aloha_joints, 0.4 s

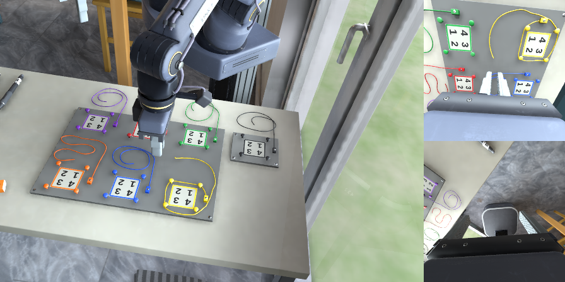R joints -37 43 -1 69 -16 80 40, 483 44 945, 0 0 -100, 0 -100 0, 110. L joints 19 35 -11 72 -13 65 112, 505 467 826, 0 0 -100, 71 70 0, 12. Torso joints 395. Camera 796 929 1407, -49 -51 -71, -78 62 10
[0.330, 0.611, -0.193, 1.255, -0.224, 1.129, 1.949, 0.11, -0.640, 0.758, -0.020, 1.205, -0.273, 1.396, 0.701, 1.00, 0.395]

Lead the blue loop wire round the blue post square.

[0.368, 0.662, -0.005, 1.160, -0.347, 1.210, 1.303, 0.11, -0.640, 0.758, -0.020, 1.207, -0.273, 1.393, 0.702, 1.00, 0.396]
